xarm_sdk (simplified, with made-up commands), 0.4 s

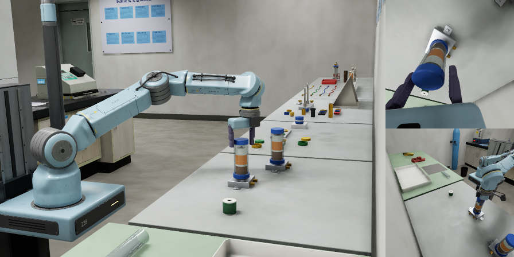R 586 391 150, -1 0 -100, 73 68 0, 66. Camera 967 -1145 498, -35 92 -18, 93 36 -3
arm.set_servo_cartesian([586.2, 391.4, 150.2, -179.9, -0.4, 132.8])
arm.set_gripper_position(784)

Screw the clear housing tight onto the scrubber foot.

arm.set_servo_cartesian([560.1, 401.9, 149.9, -180.2, -0.6, 183.5])
